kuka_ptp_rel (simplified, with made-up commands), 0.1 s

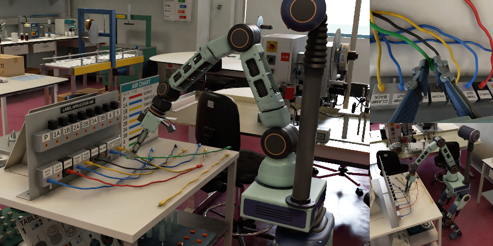R joints 4 20 3 113 27 24 -49, 583 39 99, 43 19 -88, -41 91 0, 13. Torso joints 317. Base. Camera -333 1477 678, 42 -87 -26, -89 -45 3

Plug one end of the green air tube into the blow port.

PTP_REL {A1 -5.73, A2 2.31, A3 -5.59, A4 -3.05, A5 -2.17, A6 0.16, A7 8.59}
GRIP(0.0)
